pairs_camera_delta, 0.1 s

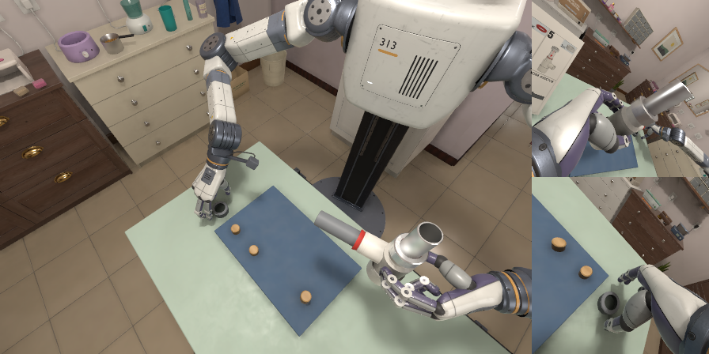R -145 80 769, 4 56 83, -57 70 -44, 82, tips 15 -1 125, 23 94 127, 6 98 125, -10 40 66, -21 39 60. L 224 146 435, -70 -45 56, 67 -69 28, 44, tips 10 -15 124, 24 -74 125, 7 -76 125, -10 -42 56, -22 -41 51. Base. Camera 1529, -4 -56 -83

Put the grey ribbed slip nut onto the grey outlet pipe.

R: position x=+0 y=+7 z=+11 rotation rx=+0.0 ry=+0.1 rz=+0.0 grip=-7 thumb thumb_x=+0 thumb_y=+3 thumb_z=+0 index index_x=+0 index_y=-2 index_z=-2 middle middle_x=+0 middle_y=-8 middle_z=+0 ring ring_x=+0 ring_y=+0 ring_z=+0 little little_x=+0 little_y=+0 little_z=+0 | L: position x=+0 y=+0 z=+0 grip=-15 thumb thumb_x=+8 thumb_y=-41 thumb_z=-13 index index_x=-2 index_y=+20 index_z=-6 middle middle_x=-1 middle_y=+19 middle_z=-6 ring ring_x=+0 ring_y=+0 ring_z=+0 little little_x=+1 little_y=+1 little_z=+0 | base forward=+0 left=+0 turn_left=+0.0
